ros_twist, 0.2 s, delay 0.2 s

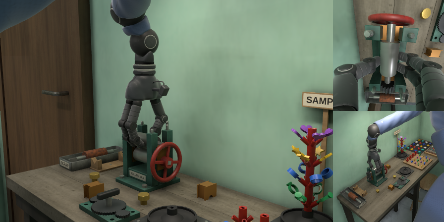R 699 13 943, 0 3 -100, -98 -17 -1, 33, tips 0 -27 176, 15 28 177, -15 28 178. Camera 226 -844 1172, 53 83 -15, 84 -54 -1

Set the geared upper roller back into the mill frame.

twist: {linear: {x: 0.000, y: 0.000, z: 0.000}, angular: {x: 0.00, y: 0.00, z: 0.00}}
gripper: {position: 0.040}
thumb: {thumb_x: 0.000, thumb_y: -0.019, thumb_z: 0.002}
index: {index_x: 0.000, index_y: 0.020, index_z: 0.001}
middle: {middle_x: 0.000, middle_y: 0.020, middle_z: 0.001}
